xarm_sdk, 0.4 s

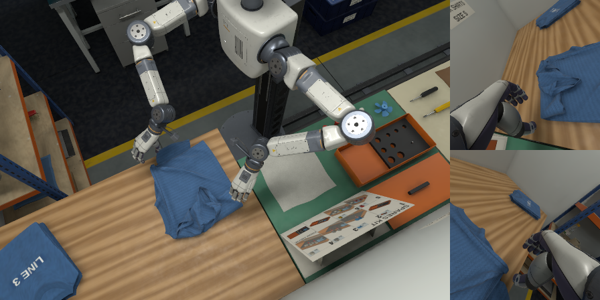R 631 65 954, 14 1 -99, 99 8 14, 59, tips 15 10 124, 21 84 125, 4 84 125, -13 85 121, -28 87 109. L 415 416 980, 1 0 -100, -95 -32 0, 50, tips 15 -14 125, 21 -79 126, 4 -79 125, -12 -80 122, -28 -82 109. Base. Camera 655 737 2201, -22 -36 -91, -81 58 -4
right.set_servo_cartesian([631.4, 64.7, 953.6, 172.1, 0.0, 94.4])
right.set_gripper_position(525)
right.move_thumb(14.5, 10.0, 124.4)
right.move_index(20.7, 84.1, 125.4)
right.move_middle(3.9, 84.4, 125.3)
right.move_ring(-12.6, 84.9, 121.5)
right.move_little(-27.6, 87.0, 109.4)
left.set_servo_cartesian([414.6, 416.0, 980.2, -179.8, -0.3, -71.1])
left.set_gripper_position(440)
left.move_thumb(14.6, -14.5, 124.8)
left.move_index(20.9, -79.3, 125.5)
left.move_middle(4.1, -79.0, 125.2)
left.move_ring(-12.4, -80.0, 121.5)
left.move_little(-27.8, -81.6, 109.4)
base.move(0.0, 0.0, 0.0)

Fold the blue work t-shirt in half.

right.set_gripper_position(526)
right.move_thumb(14.7, 9.7, 124.4)
right.move_index(20.7, 84.3, 125.4)
right.move_middle(3.9, 84.6, 125.3)
right.move_ring(-12.6, 85.1, 121.5)
right.move_little(-27.4, 86.7, 109.3)
left.set_servo_cartesian([409.1, 428.3, 983.3, -179.8, -0.1, -67.9])
left.move_thumb(14.7, -14.5, 124.9)
left.move_index(20.9, -78.9, 125.6)
left.move_middle(4.1, -79.1, 125.2)
left.move_ring(-12.4, -80.3, 121.5)
left.move_little(-27.6, -81.5, 109.3)
base.move(0.1, 0.0, 0.0)
